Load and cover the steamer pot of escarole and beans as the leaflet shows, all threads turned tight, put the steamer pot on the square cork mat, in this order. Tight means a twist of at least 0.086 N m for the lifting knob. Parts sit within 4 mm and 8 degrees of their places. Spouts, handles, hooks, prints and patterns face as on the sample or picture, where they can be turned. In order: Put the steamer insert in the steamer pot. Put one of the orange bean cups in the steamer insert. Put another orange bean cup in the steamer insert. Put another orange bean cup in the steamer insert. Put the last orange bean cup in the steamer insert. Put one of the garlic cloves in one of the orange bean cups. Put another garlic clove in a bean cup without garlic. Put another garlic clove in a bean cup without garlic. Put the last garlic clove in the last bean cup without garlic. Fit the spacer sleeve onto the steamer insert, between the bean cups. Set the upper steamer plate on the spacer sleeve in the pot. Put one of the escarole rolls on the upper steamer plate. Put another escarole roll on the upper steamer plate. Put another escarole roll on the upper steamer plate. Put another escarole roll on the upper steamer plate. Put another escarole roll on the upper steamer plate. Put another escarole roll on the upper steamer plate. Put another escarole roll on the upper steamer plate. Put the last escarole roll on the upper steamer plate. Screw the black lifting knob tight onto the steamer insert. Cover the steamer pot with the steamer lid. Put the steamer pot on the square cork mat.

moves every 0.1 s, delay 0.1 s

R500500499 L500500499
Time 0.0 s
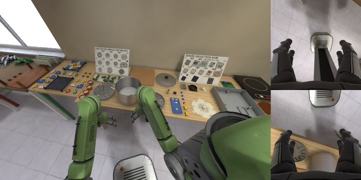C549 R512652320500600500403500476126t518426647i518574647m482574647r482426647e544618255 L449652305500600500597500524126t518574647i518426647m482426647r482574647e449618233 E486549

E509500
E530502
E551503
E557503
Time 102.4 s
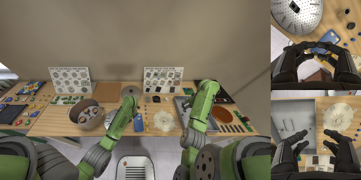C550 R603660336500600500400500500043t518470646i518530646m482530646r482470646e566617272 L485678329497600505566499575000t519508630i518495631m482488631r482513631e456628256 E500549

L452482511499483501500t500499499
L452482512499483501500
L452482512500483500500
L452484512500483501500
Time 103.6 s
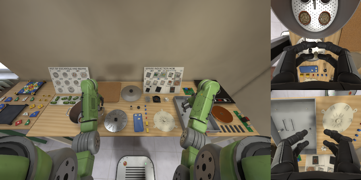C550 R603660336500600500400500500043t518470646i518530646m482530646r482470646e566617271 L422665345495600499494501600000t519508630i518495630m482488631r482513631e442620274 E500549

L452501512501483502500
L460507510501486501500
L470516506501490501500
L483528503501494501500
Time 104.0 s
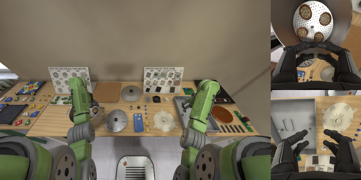C550 R603660336500600500400500500043t518470646i518530646m482530646r482470646e566617271 L402668350494600498469501595000t519508630i518495630m482488631r482513631e434620281 E500549

L494537501i500502498
L500540499500499501500
L502538499
L502528500i500502499
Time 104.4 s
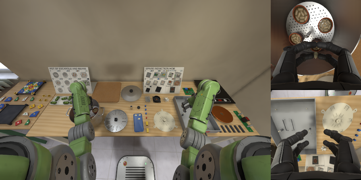C550 R603660336500600500400500500043t518470646i518530646m482530646r482470646e566617271 L400685351493600497466501594000t519508630i518495630m482488631r482513631e434626281 E500549

L501518499
L500508499
hold
L500499499501500500500
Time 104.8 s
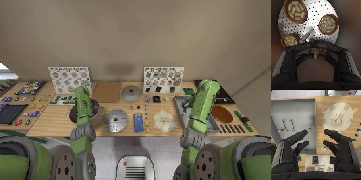C550 R603660336500600500400500500043t518470646i518530646m482530646r482470646e566617271 L400690351493600497467500594000t519508630i518495630m482488631r482513631e434628281 E500549

hold
L501500499
L501504500
L502508500500501500500
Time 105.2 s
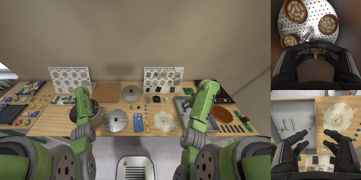C550 R603660336500600500400500500043t518470646i518530646m482530646r482470646e566617271 L400690351493600498466500594000t519508630i518495630m482488631r482513631e434629281 E500549

L501509500
L501509499
L500508499501500500500
L500507499
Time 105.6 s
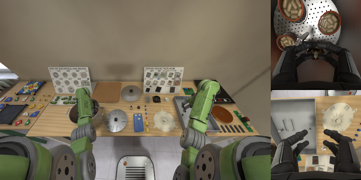C550 R603660336500600500400500500043t518470646i518530646m482530646r482470646e566617271 L400694351493600498467500595000t519508630i518495630m482488631r482513631e434630281 E500549

Lt500501500i500499500m500502499r500497499
L500500499t500505500i500493500m500499499r500500499
Lt500507501i500490501m500497500r500502500
hold
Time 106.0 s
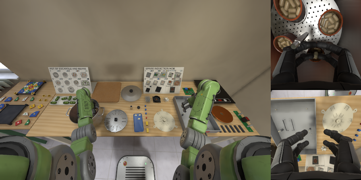C550 R603660336500600500400500500043t518470646i518530646m482530646r482470646e566617271 L400696351493600498467499595003t519511630i518492630m482488630r482513630e434630281 E500549

Li500495500m500497500r500503500
Lm500497501
Lm500497501
Lm500497501r500502501
L500496499
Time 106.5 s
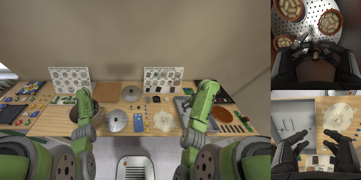C550 R603660336500600500400500500043t518470646i518530646m482530646r482470646e566617271 L400696351493600498467499595014t519515631i518485630m482485630r482515630e434630281 E500549

L500492498500499500500t500502499i500497500m500495501r500504501
L499491498500493500500t500508499i500492500m500492500r500508500
L500493496501487500500m500494500r500507500
L500494495501483501500r500504500
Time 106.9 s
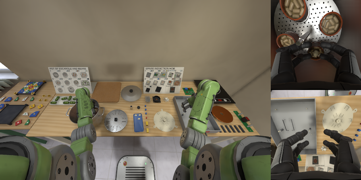C550 R603660336500600500400500500043t518470646i518530646m482530646r482470646e566617271 L400693350494600498458499591026t519521630i518480630m482478631r482522631e434630280 E500549

L500496494501481501500t500501500i500498500m500499500r500501500
L501496496500481501500t500505501i500494500m500495500r500505500
L502498497498481501500t500510501i500489501m500490501r500510501
L503498498497481501500t500513506i500486506m500487506r500513506
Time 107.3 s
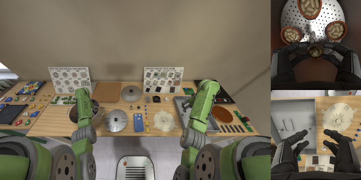C550 R603660336500600500400500500043t518470646i518530646m482530646r482470646e566617271 L401692349493600496434498575037t519527631i518474631m482474631r482526631e435630280 E500549

L504499498496481502500
L504500498496484502500i500494505
L503499499497488502500
L502499499499493501500
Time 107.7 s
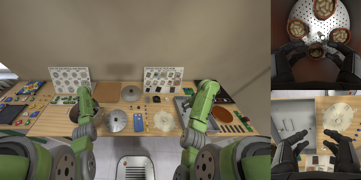C550 R603660336500600500400500500043t518470646i518530646m482530646r482470646e566617271 L402691348492599488417499556057t519536636i518463637m482464637r482536637e435629283 E500549

hold
hold
hold
L499502499t500500501
L499505499499500500500
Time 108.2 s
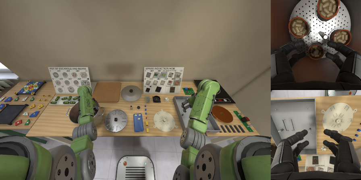C550 R603660336500600500400500500043t518470646i518530646m482530646r482470646e566617271 L402692348492599489417499555058t519536636i518463637m482464637r482536637e435629283 E500549

L500507498
L500508499
L499508498
L499505498t500498497i500503496m500503496r500497496
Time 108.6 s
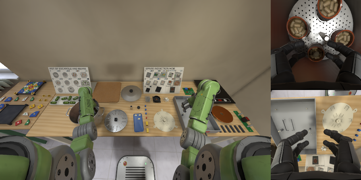C550 R603660336500600500400500500043t518470646i518530646m482530646r482470646e566617271 L402695348492599487416500555058t519537637i518463637m482464637r482536637e435630284 E500549

L500503499t500495493i500505494m500505494r500495494
Li500505494
Li500504497m500500499r500501500
Lm500499501
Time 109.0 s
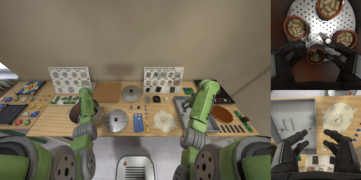C550 R603660336500600500400500500043t518470646i518530646m482530646r482470646e566617271 L402697348492599487416500555048t519532631i518468631m482467632r482533632e435630284 E500549

Lt500499500r500501502
Lt500500502i500502499m500503499r500497499
Lt500499502i500505498m500507497r500493497
Lt500497501i500509497m500511495r500489495
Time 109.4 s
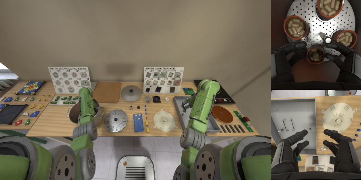C550 R603660336500600500400500500043t518470646i518530646m482530646r482470646e566617271 L402696348492599488416500555045t519531631i518470631m482467632r482534633e435630284 E500549

Lt500496500i500509498m500511496r500489496
Li500506498
Lt500501499i500493502m500502500r500498499
L500498499500501500500r500497499
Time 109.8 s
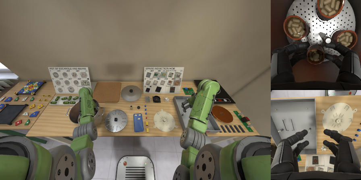C550 R603660336500600500400500500043t518470646i518530646m482530646r482470646e566617271 L402697348492599487416500555033t519528632i518479628m482468631r482532632e435630283 E500549

L499498499500503500500m500503499r500497498
L499499499500507500500r500495498
L498500500500513500500
L498499501500517500500m500505498r500495498
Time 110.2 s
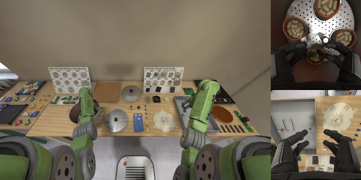C550 R603660336500600500400500500043t518470646i518530646m482530646r482470646e566617271 L402696348491599488421500561044t519530631i518470630m482467631r482533631e435630283 E500549

L498499501500519500500r500494498
L498499501500519500500m500506498
L498499500500515500500
L499499500500509500500t500503501i500497502m500503500r500496500
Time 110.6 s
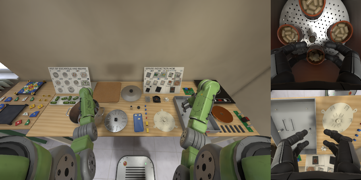C550 R603660336500600500400500500043t518470646i518530646m482530646r482470646e566617271 L400696349488599491443501582044t519530631i518470630m482468631r482532631e435630283 E500549

L499499499501504500500t500506505i500494506m500499505r500500505
L500499499i500494506m500499506r500501506
Lt500504504m500499506r500501506
Lm500499504r500501504
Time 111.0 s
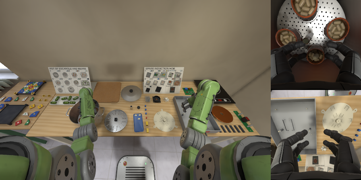C550 R603660336500600500400500500043t518470646i518530646m482530646r482470646e566617271 L400696349487599492446500584056t519536636i518464636m482466637r482534637e435631282 E500549

Lm500498501r500501502
L500498499m500498499r500502499
L500493499
L500488499
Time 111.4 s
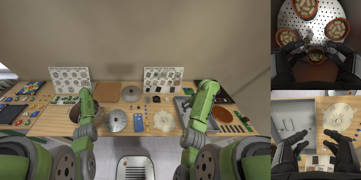C550 R603660336500600500400500500043t518470646i518530646m482530646r482470646e566617271 L400696349487599492446500584057t519536637i518463637m482464638r482535638e435630282 E500549

L500486499
L500487499
L500491499
hold
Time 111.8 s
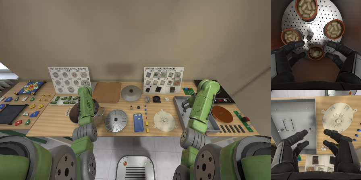C550 R603660336500600500400500500043t518470646i518530646m482530646r482470646e566617271 L400691349487599492446500584057t519536637i518463637m482464637r482536637e435629282 E500549

hold
hold
L500493499
L499485499
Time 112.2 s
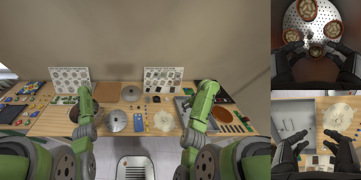C550 R603660336500600500400500500043t518470646i518530646m482530646r482470646e566617271 L400688349487599492446500584057t519536637i518463637m482464637r482536637e436629282 E500549

L498473497
L498462496
L501457496e499479503
L507459497499501499500t500498497i500503496m500502496r500498496
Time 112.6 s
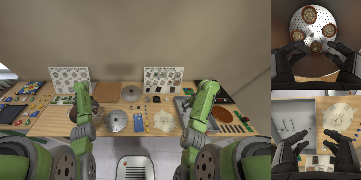C550 R603660336500600500400500500043t518470646i518530646m482530646r482470646e566617271 L400673348487599492446499584057t519536637i518463637m482464637r482536637e435623282 E500549

L520471496t500492494i500508494m500508494r500492494
L533484495500502499500t500488494i500512494m500512494r500488494
L544493494500503499500i500511497m500511497r500489497
L550497493500503499500i500506499m500506499r500494499
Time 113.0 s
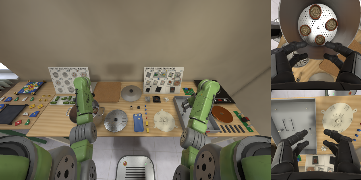C550 R603660336500600500400500500043t518470646i518530646m482530646r482470646e566617271 L416666347488599493449500586034t519525630i518475631m482475631r482525631e441620278 E500549

L552499492500503498500i500505500m500505500r500495500
L552500492500503498500t500498501i500505500m500505500r500495500
L552500492500503498500t500498500i500501499m500501499r500499499
L551501492500503498500t500496499i500502498m500503498r500497498
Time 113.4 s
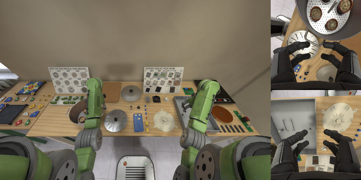C550 R603660336500600500400500500043t518470646i518530646m482530646r482470646e566617271 L436666344489599494452500588028t519523631i518479630m482479631r482521631e448622273 E500549

L551504493500503498500t500499500i500502500m500502500r500498500
L551507493500503498500t500501500i500500501m500501500r500499500
L550511492500503498500t500499499i500504499m500504499r500496499
L549514492500503498500t500498500i500501500m500501500r500499500
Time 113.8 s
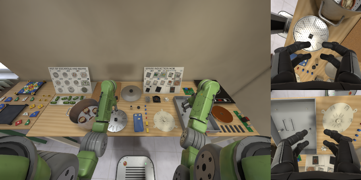C550 R603660336500600500400500500043t518470646i518530646m482530646r482470646e566617271 L461670341491599495457501590025t519522630i518481630m482481630r482519630e454625270 E500549

L548516492500503498500t500498500i500502500m500502500r500498500
L547518493501503498500t500497500i500504499m500504499r500496499
L547519493501503498500t499500500i500500501m500501500r500499500
L547519493501503498500t500499501i500499501m500498501r500502501
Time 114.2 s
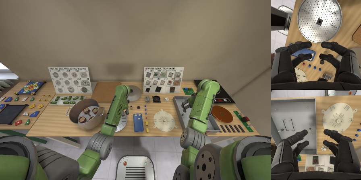C550 R603660336500600500400500500043t518470646i518530646m482530646r482470646e565617271 L480677338492600496461501592020t519519630i518483629m482484629r482516629e460630269 E500549

L547518493501503498500t500500501m500497501r500503501
L546519493501503498500
L538521494
L528523496501502499500
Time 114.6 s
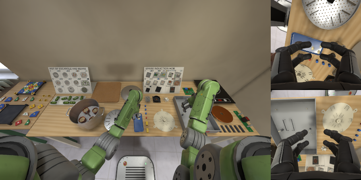C550 R603660336500600500400500500043t518470646i518530646m482530646r482470646e565617271 L499686335493600496464501593022t519519631i518481631m482481630r482519630e466634271 E500549

L516521497
L505515499
L499507500
L498502499
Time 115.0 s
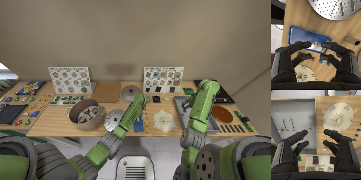C550 R602660336500600500400500500043t518470646i518530646m482530646r482470646e565617271 L504693335493600497466500594022t519519631i518481631m482481630r482519630e467636271 E500549

hold
hold
L499505500
L499512500500500499500
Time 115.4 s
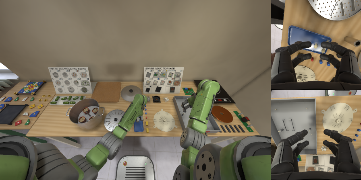C550 R603660336500600500400500500043t518470646i518530646m482530646r482470646e565617271 L504694335493600497466500594022t519519631i518481631m482481630r482519630e467636271 E500549

L499519499
L499523499
L499522499
L498518499
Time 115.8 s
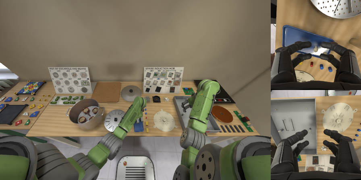C550 R603660336500600500400500500043t518470646i518530646m482530646r482470646e565617271 L504703335494600497466501594022t519519631i518481631m482481630r482519630e467638271 E500549

L499514499
L499510499
L499506499
hold
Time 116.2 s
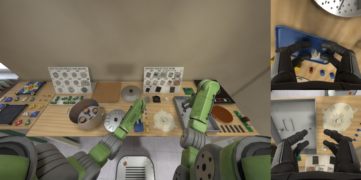C550 R603660336500600500400500500043t518470646i518530646m482530646r482470646e565617271 L504708335494600497466501594022t519519631i518481631m482481630r482519630e467639271 E500549

hold
Lt500496500i500503500m500502500r500498500
Lt500494500i500505500m500505500r500495500
Li500505500
Lt500496500i500505500m500505500r500495500
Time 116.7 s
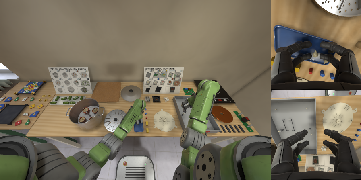C550 R603660336500600500400500500043t518470646i518530646m482530646r482470646e565617271 L504708335494600497466501594013t519514631i518485631m482484630r482516630e467639271 E500549

Lt500497500i500505500m500505500r500495500
Lt500497500i500505500m500505500r500495500
Lt500497500i500505500m500500501r500498500
Lt500496500i500505500m500499500r500501500
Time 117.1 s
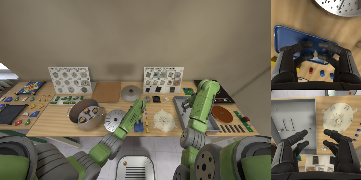C550 R603660336500600500400500500043t518470646i518530646m482530646r482470646e565617271 L504708335494600497466501594004t519511631i518490631m482487631r482513631e467639271 E500549

Lt500496500i500505500
Lt500496500i500504500r500501500
Lt500496500
Lt500500498i500503497m500504498r500496498
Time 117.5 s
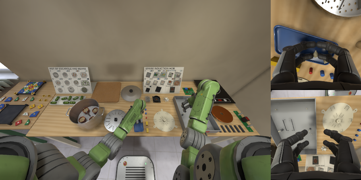C550 R603660336500600500400500500043t518470646i518530646m482530646r482470646e565617271 L504708335494600497466501594000t519507632i518494632m482486631r482513631e467639271 E500549

L499498499i500503497
L499495499t500499498i500504497m500505498r500495498
L499490499i500503499m500504499r500496499
L499481499
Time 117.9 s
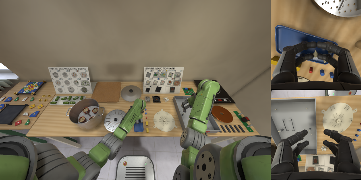C550 R603660336500600500400500500043t518470646i518530646m482530646r482470646e565617271 L503705335494600497466501594000t519507630i518495630m482487631r482512631e467639271 E500549

L499475499
L499478499
L499485499
L499492499
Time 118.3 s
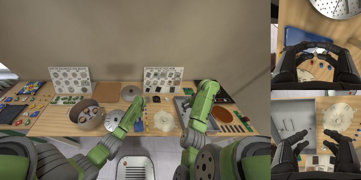C550 R603660336500600500400500500043t518470646i518530646m482530646r482470646e565617271 L504697335494600497466500594000t519507630i518495631m482487631r482512631e467637271 E500549

hold
hold
L499499499
L499493499
L498486499501499500500
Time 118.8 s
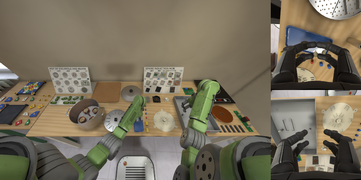C550 R603660336500600500400500500043t518470646i518530646m482530646r482470646e565617271 L503696335494600497466501594000t519507630i518495631m482487631r482512631e467637271 E500549

L493476499501495500500
L485469498500489500500
L473469499501480500500
L461474499502471500500
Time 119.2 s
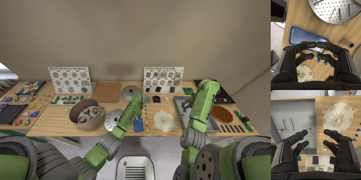C550 R602660336500600500400500500043t518470646i518530646m482530646r482470646e565617271 L497684335495600498450499587000t519507630i518495631m482487631r482512631e464635269 E500549

L453478498501465499500
L451480498501463499500t500499499
L450481498501462500500e484492492
L451482498501462500500e486485491
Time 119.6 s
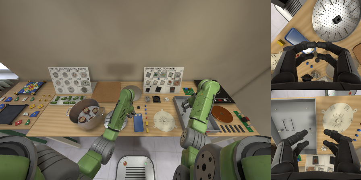C550 R603660336500600500400500500043t518470646i518530646m482530646r482470646e566617271 L477675335498600498413499549000t519508630i518495631m482487631r482512631e457634264 E500549

L450482498501462500500e487482492
L450482498500462500500e488482494
L450483498500462500500e489484497
L449486498500461500500e489486498
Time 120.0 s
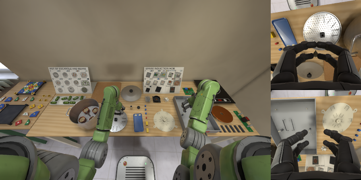C550 R603660336500600500400500500043t518470646i518530646m482530646r482470646e566618272 L459669334500600498400500501000t519508630i518495630m482487631r482512631e451627261 E500549

L448491498500460499500e489488500
L448494498500460499500e489494504
L448497498499460500500e488495505
L448499498499461500500i500502499e487497508
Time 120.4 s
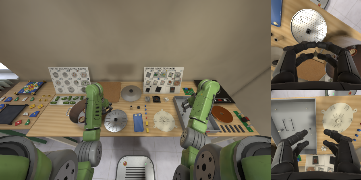C550 R603660336500600500400500500043t518470646i518530646m482530646r482470646e566617272 L434665334503600499422501437000t519508630i518495630m482487631r482512631e446623262 E500549

L448499498499461500500e485499509
L448500498499460500500e483498511
L448500498499460499500e481496513
Re500499501 L448499498498461499500e479499515
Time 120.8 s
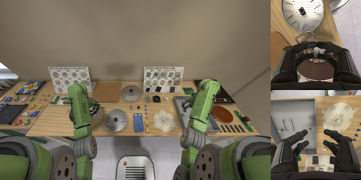C550 R603659336500600500400500500043t518470646i518530646m482530646r482470646e566617271 L414664333505600499464501407000t519508630i518495630m482487631r482512631e439621266 E500549

L450499498498462500500
L453500498498464500500e477498513
Re500498501 L462507498499470500500e481499510
L472516498499478500500
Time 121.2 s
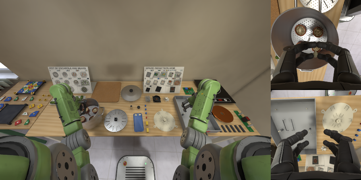C550 R603659336500600500400500500043t518470646i518530646m482530646r482470646e566616271 L393664333508600499519497402000t519508630i518495630m482487631r482512631e430620272 E500549

L485528499500488500500
L495536499500495501500
L500540499
L501538500
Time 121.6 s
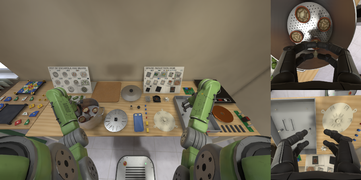C550 R603658336500600500400500500043t518470646i518530646m482530646r482470646e566616271 L387678333508600499536496407000t519508630i518495630m482487631r482512631e428628272 E500549

L501528499
L501517499
L501508499
hold
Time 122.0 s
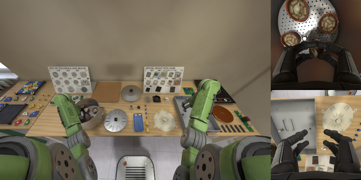C550 R603658336500600500400500500043t518470646i518530646m482530646r482470646e566616271 L387689333508600499535496407000t519508630i518495630m482487631r482512631e428631272 E500549

L500499498
hold
hold
L500500499
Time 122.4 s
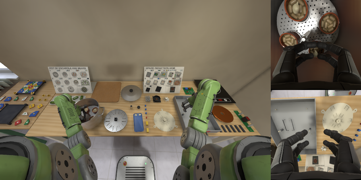C550 R603658336500600500400500500043t518470646i518530646m482530646r482470646e566616271 L387689333507600499535497407000t519508630i518495630m482487631r482512631e428631272 E500549

L499504498
L498508496
L499509496
L500508497501501499500
